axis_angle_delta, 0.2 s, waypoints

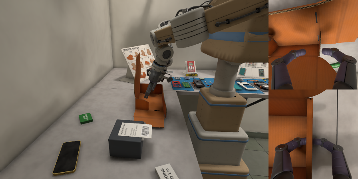R 397 -131 15, 43 -2 -90, -6 -100 -1, 4, tips 0 -17 131, 0 4 130. L 415 86 94, 30 -14 -94, 16 98 -10, 38, tips 0 29 130, 0 -26 131. Base. Camera 414 800 412, 9 -92 -38, -100 -9 -1

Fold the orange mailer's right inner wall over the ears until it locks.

right position: 0.0 0.0 0.0; rotation: 0.98 -0.21 0.01 0.2; gripper: 0.0; thumb: 0.0 1.5 -1.0; index: 0.0 -2.3 -1.9
left position: 1.2 0.9 -0.4; rotation: 0.45 -0.25 0.86 4.1; gripper: 3.6; thumb: 0.0 -0.2 0.0; index: 0.0 0.0 0.0
base: 0.0 0.0 0.0
